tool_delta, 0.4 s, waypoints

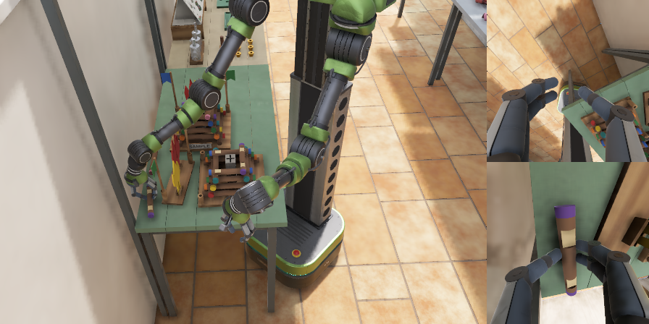R -454 1353 1170, 27 96 -5, 95 -25 21, 18, tips 0 -17 144, 12 19 146, -12 17 146. L -60 1120 803, 0 100 0, -81 0 58, 30, tips 0 24 146, 12 -23 147, -12 -23 147. Base. Camera 2203, -3 71 71, 100 4 0

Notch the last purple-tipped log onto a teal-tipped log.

R489550341500500502485t500520491i500483494m500484493 L500500500500500500499t500500500i500500500m500500500 B500500500
